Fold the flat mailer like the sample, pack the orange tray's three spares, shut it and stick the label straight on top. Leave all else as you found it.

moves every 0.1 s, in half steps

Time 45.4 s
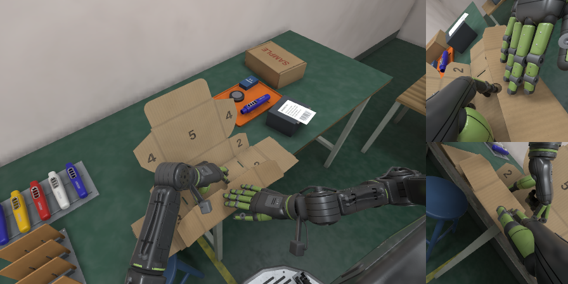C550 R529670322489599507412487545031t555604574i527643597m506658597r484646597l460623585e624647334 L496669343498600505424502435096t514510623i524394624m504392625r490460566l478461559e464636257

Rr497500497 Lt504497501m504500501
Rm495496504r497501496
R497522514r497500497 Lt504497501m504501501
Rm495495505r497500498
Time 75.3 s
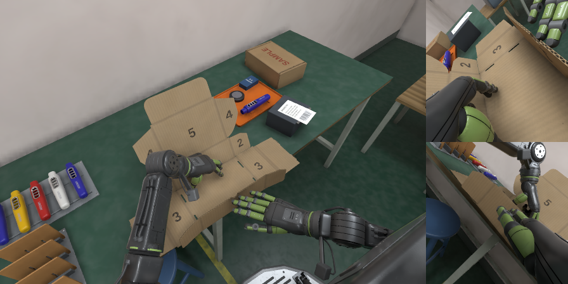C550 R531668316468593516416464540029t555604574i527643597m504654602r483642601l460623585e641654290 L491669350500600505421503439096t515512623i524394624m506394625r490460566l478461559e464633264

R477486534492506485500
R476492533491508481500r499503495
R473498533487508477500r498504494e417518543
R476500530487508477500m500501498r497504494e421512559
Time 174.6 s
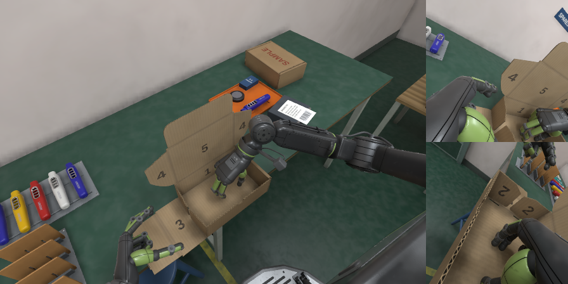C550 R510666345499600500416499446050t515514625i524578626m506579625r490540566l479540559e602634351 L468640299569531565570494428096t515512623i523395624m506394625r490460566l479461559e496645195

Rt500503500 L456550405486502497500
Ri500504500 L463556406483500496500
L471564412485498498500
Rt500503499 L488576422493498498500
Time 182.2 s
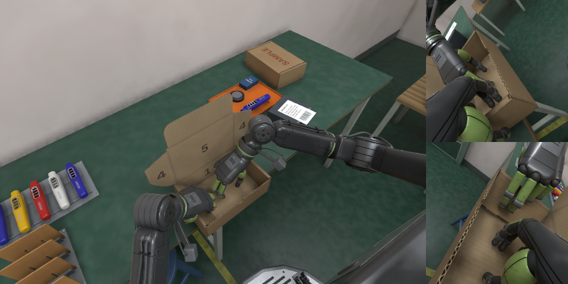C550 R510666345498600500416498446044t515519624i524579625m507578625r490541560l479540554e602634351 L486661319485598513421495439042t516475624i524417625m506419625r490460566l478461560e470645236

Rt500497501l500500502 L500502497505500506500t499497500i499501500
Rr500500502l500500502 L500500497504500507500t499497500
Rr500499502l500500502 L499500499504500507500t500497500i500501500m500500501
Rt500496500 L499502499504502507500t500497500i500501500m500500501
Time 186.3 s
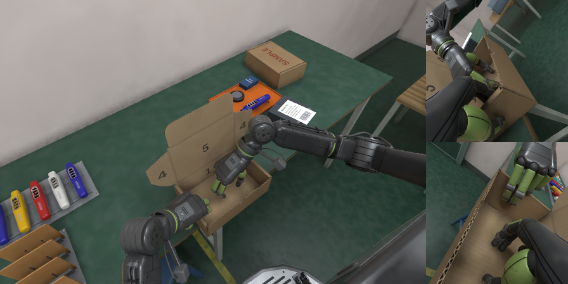C550 R510666345498600500416498446045t515517623i524577625m507577625r490540564l479540558e602634351 L485661318494596529421513440011t516456623i523429624m506430624r490457556l478458551e473646225

hold
L505490506503500497500t503470483
L504490504506500495500
L503488503507500493500
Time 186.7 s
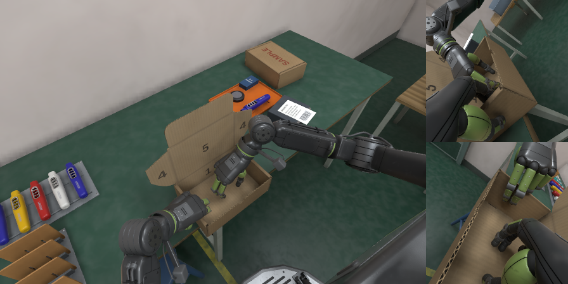C550 R510666345498600500416498446045t515517623i524577625m507577625r490540564l479540558e602634351 L485661318495595530421515440009t516456623i523431624m506431624r490457556l478458551e473646224

L501488501507500493500t502470483i500509498
L501490501506500492500
Rt500498501 L501490501506500492500t502469483i499511497m500513495e510504496
L501490501i499512497e510504496
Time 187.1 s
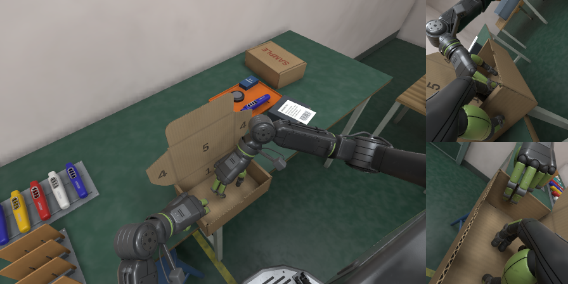C550 R510666345498600500416498446045t515517624i524577625m507577625r490540564l479540558e602634351 L484660318499594533422520441009t516454623i524430624m507430625r490457556l478458551e474647223

L503490500504500496500m499514494e506502497
L503490500m499515494
hold
Lt502471484i499511497m499514494
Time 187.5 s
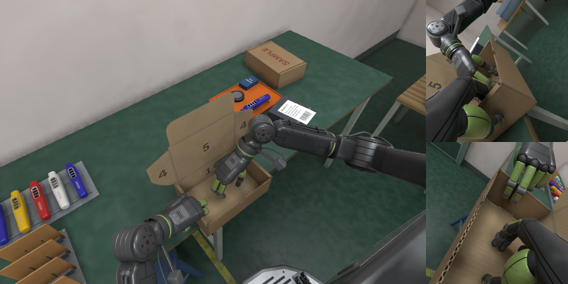C550 R510666345498600500416498446045t515517624i524577625m507576625r490540564l479540558e602634351 L484660317500594534422522441004t516452622i524433624m506432624r490457556l478458551e475647222

hold
hold
L505490506486500499500
L507492510469502501500t500478490i499507498m500511496
L506494513462504503500t500483493i499505499m500509497
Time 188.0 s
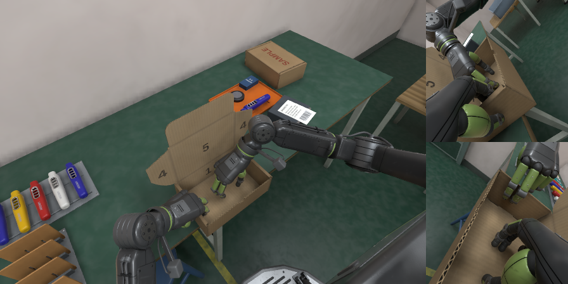C550 R510666345498600500416499446045t515517624i523577625m506577625r490540564l479540558e602634351 L484660317499598520422512439004t515452623i524433624m506433624r490457554l478458551e471645227

L508498512462504503500t499486494i499503499m500506497
L508504509472502502500t499488495i500501500m500505498
L507514507482502501500t500489495m500504498
L507522507t500490496i500500499m500503499
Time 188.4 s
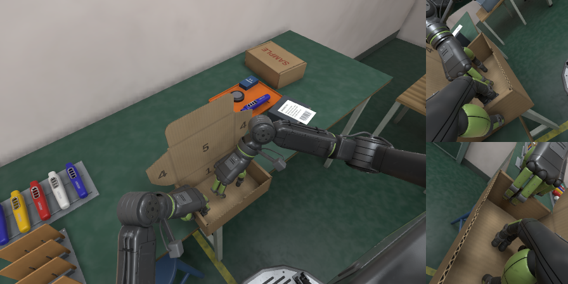C550 R510666345498600501416499446045t515517624i523577625m506577625r490540564l479540558e602634351 L484660318498600505421501439006t514454624i524433625m506433624r490458553l478458551e467642237

L505528506t503488495i499501499m500502499
L504530504i499500500
L504532504t502488496m500501500
Lt502489496
L506534503
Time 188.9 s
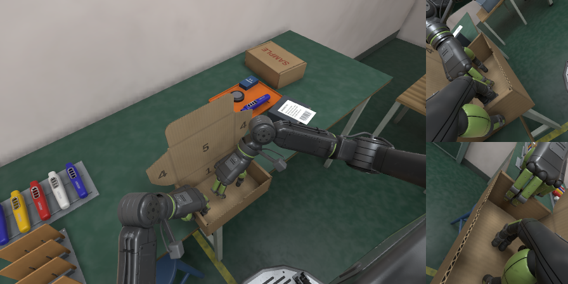C550 R510666345498600501416499446046t514517624i523577625m506578625r490540564l479540558e602634351 L485660318497600507420502439006t515455624i523433624m506434624r490458552l478458551e467643237

hold
hold
R508474500 L506526503t502484493i500502500m500503499r500499504
R513432499499500499500 L506518503t502480491i500504499m500505498
R514396503498506504500t500498500i500501500r500500502l500500501 L506510503t502479491i500505499m500506498
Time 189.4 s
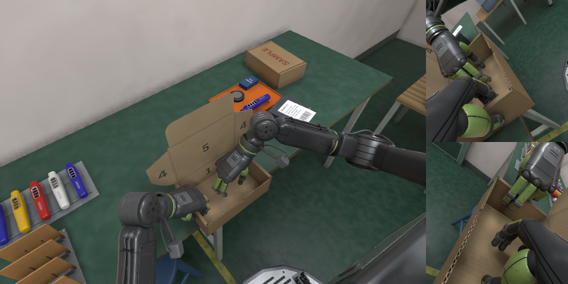C550 R511659344499600501416499446048t515516624i524578625m507579626r490540564l479540558e602632353 L484660318497600506420502439005t515454624i523433625m506434624r490458552l478458551e467642237

R522388504497512506500t500499500 L505504506
R535396511496516504500i500501500 L500500508i499506499
R550412522496522504500l500499501 L492498512i499507498
R570442544497530503500 L482496522
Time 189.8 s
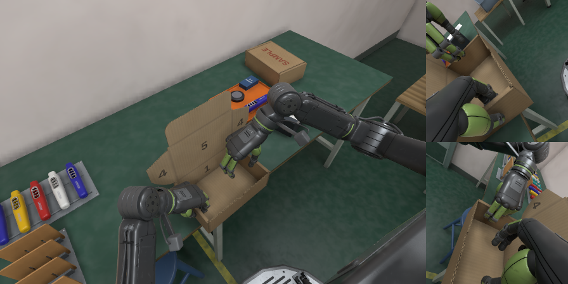C550 R519638347495600499410495457049t515515624i524579625m507579626r490540566l479539559e608626358 L484660320498600504420501440004t516452624i523432625m507433624r490457556l478458551e466642240

R586470562499538499500 L477498532497498500500t501482492m499507497
R597484574500542497500 L473498538
R599490575499542499500 L470498538
R599492575499542499500 L469498537500498500500e500492538
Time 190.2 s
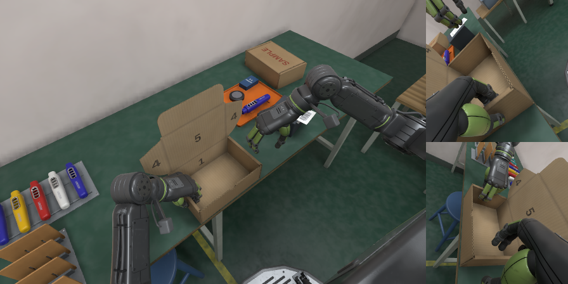C550 R539633362495600499401495486049t515515624i524579625m507579626r490540566l478539560e629622358 L478660328498600502421500439004t515452624i523433625m506433624r490457556l478458551e464639247

R599490575500542497500 L469498537
R597490577500540497500 L470498538
R598490578500540497500 L470498535500498500500
R597492577500542497500 L476498530
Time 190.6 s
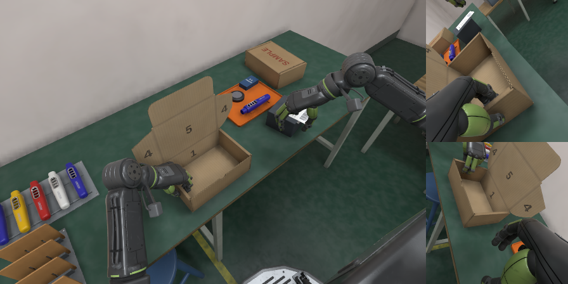C550 R560631379496600500402496517049t515515624i524579625m507579626r490540566l478539560e650615352 L471659336498600502421500438004t515452624i523433625m506433624r490457556l478458551e464637255

R599490575500542497500 L484500520
R599490575500542497500 L490500509
R597490574500542497500
R599490575502542496500
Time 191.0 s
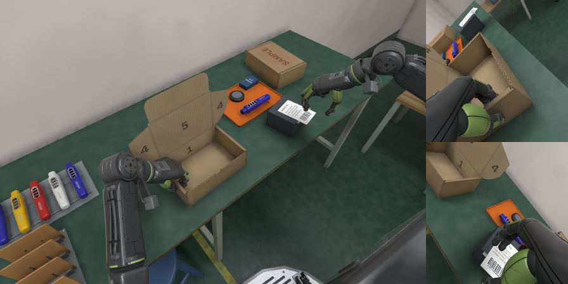C550 R582630396497600500412498548049t515515624i524579625m507579626r490540566l478539560e664606346 L469660339498600502421500438004t515452624i523433625m506433624r490457556l478458551e463635258

R599490575502542496500 L499498499
R596490575500542497500
R596490575500542497500
R597490574500542497500
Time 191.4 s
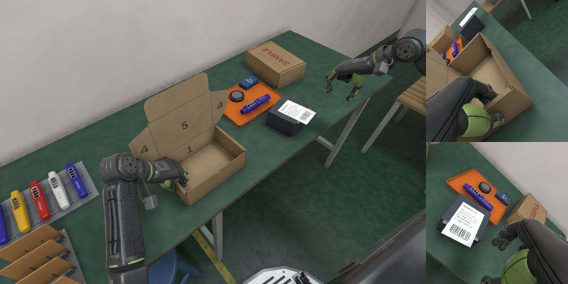C550 R601628411499600500429499570049t515515624i524579625m507579626r490540566l478539560e670598342 L469659339498600502421500438004t515452624i523433625m506433624r490457556l478458551e463635258

R590490569502540496500
R553492541503524497500
R518494511501508499500
R500496497 Lt500485494i500505499m500506499
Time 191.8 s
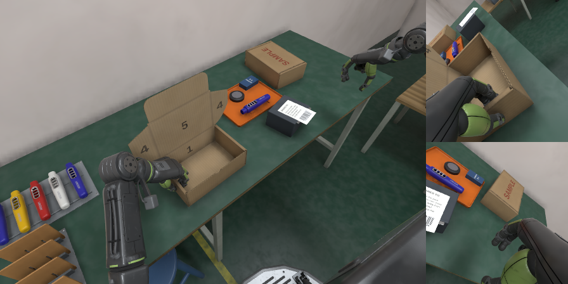C550 R616627423500600500447500585049t515515624i524579625m507579626r490540566l478539560e671596342 L469659340498600502421500438004t515452624i523433625m506433624r490457556l478458551e463635258

Lt500487495i500504499m500505499
Lt500485494i499505499m500506498
Lt500488495i499504499m500505498
R497496497
R496496496 L500498494
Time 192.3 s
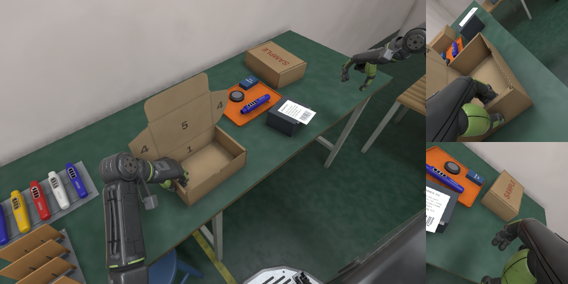C550 R616627423500600501447500585049t515515624i524579625m507579626r490540566l478539560e671596342 L469660339498600502421500438005t515453624i523432625m506433624r490457556l478458551e463635258

hold
R499496496
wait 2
Lt500492497i500503499m500503499
Lt500498500i500501500m500501500
Lt500502500i500498500m500499500
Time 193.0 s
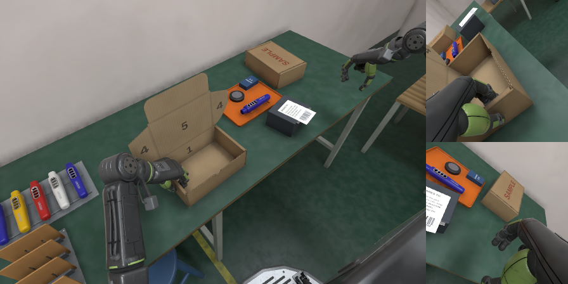C550 R616626422500600501447500585049t515515624i524579625m507579626r490540566l478539560e671596342 L469660339498600502422500438007t515454625i523431625m506432625r490457556l478458551e463636258

Lt500503500i500496500m500496500
Lt500509500i500493500m500493500r500500501l500500501
Lt500531499i500481500m500480500r500502503l501502503
Lt500530500i500483501m500483501r500501503l501503504
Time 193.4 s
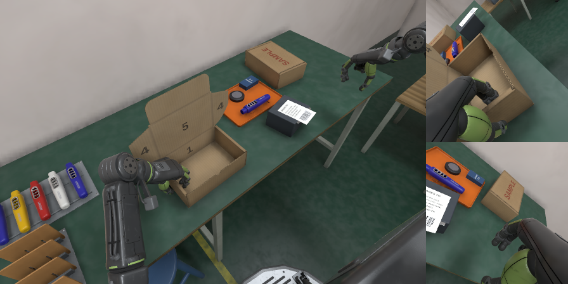C550 R615626422500600501447500585049t515515624i524579625m507579626r490540566l478539560e671596342 L469659339498600502422500438038t515471625i523418625m506418625r490458558l478459553e463636258

Lt500524499i500491500m500491500r500502506l500501504
Li501502500m500503500r500501504l500500502
Lt500504500i501506500l500500502
Lr500500502
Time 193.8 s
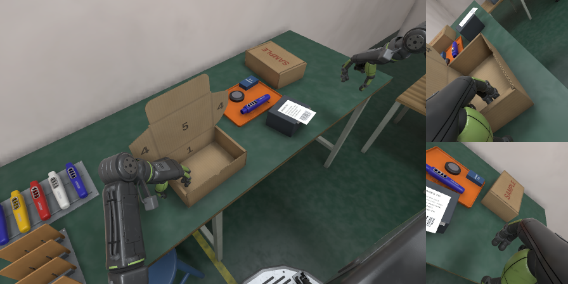C550 R615626422500600501447500585049t515515624i524579625m507579626r490540566l478539560e671596342 L469659339498600502422500438056t515488624i524417625m506417625r490459563l478460556e463636258

L500496497r500500502l500500502
L500488497r500500502
L500474497r500500502l501500502
L499458496
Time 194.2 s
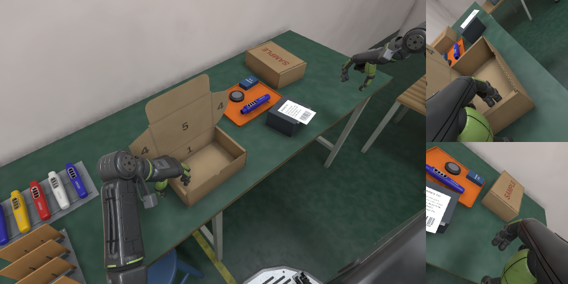C550 R615626422500600501447500585049t515515624i524579625m507579626r490540566l478539560e671596342 L469657339498600502422500438055t515488624i524418626m506418625r490459565l478460558e463635258

L500440494
L500424492503498497500l500501501
L501414486512496486500
L499420484518494478500
